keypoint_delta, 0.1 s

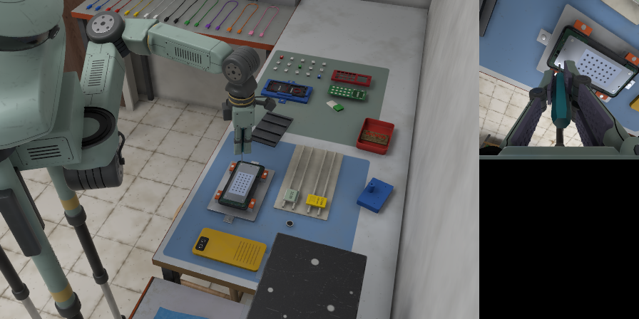R -1 821 924, 0 100 0, 15 0 -99, 12. Base. Camera 926, -1 69 73, 100 1 0

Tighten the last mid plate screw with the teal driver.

R500500500493500485507500515
